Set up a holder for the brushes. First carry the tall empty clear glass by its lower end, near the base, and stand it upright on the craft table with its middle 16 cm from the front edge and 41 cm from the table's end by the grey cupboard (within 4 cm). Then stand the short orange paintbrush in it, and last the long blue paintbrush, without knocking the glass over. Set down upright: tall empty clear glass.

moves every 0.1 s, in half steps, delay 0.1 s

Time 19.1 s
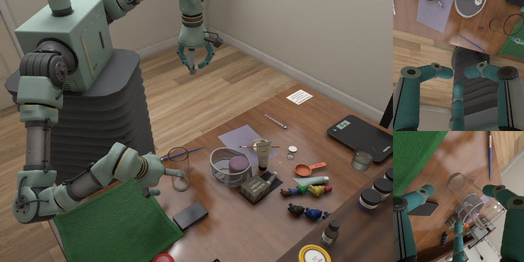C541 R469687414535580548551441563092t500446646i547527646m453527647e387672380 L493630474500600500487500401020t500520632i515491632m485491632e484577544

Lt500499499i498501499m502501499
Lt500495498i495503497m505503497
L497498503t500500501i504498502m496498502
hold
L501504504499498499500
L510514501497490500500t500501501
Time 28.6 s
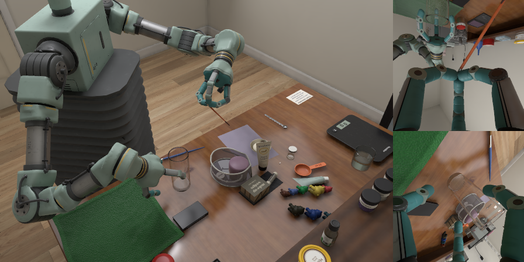C541 R469687414535580548551441563092t500446646i547527646m453527647e386672380 L496640439465527410578562488002t500508633i509495632m493497633e484650548

L406472424466494565500
L416480434471496558500
R499496501 L435486452478498545500
L455492466485500530500
L474494483490500516500
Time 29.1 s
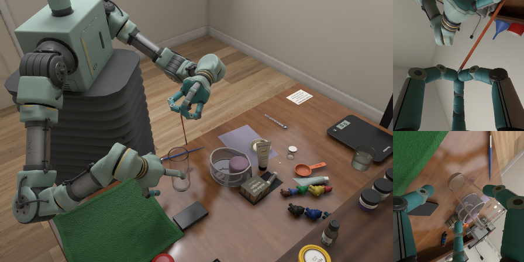C541 R469687413535580548551441563092t500446646i547527646m453527647e387672380 L482636427462498407552582477002t500508633i509495632m493497633e471668536

hold
hold
hold
L499508501
L501520501
L506542503501502501500
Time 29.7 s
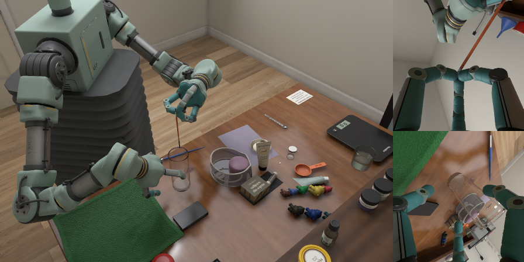C541 R469687413535580548551441563092t500446646i547527646m453527647e387672380 L481636426462495408550583475002t500508633i509495632m493497633e469670535

L511560503
L516580504501500504500
L517590503
L516592504
L511588503501500501500
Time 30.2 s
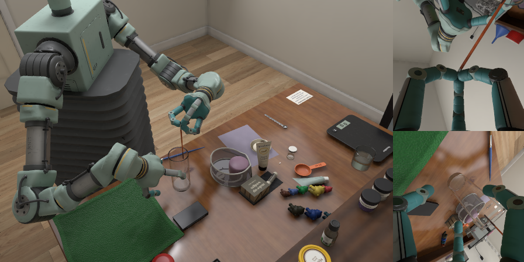C541 R469687413535580548551441563092t500446646i547527646m453527647e387672380 L484652426462495408548584475002t500508633i509495632m493497633e465674535

L506574503
L501564504
L500546503
L499534504
L499520501
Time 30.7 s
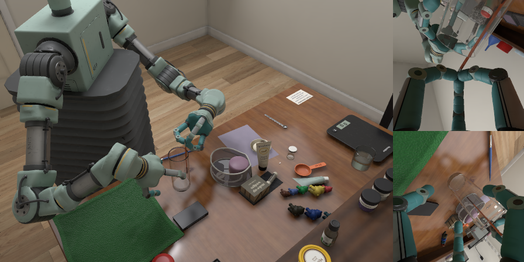C541 R469687413535580548551441563092t500446646i547527646m453527647e387672380 L486667427462495408548585476002t500508633i509495632m493497633e462676535

L497512503
L499504501
hold
hold
hold
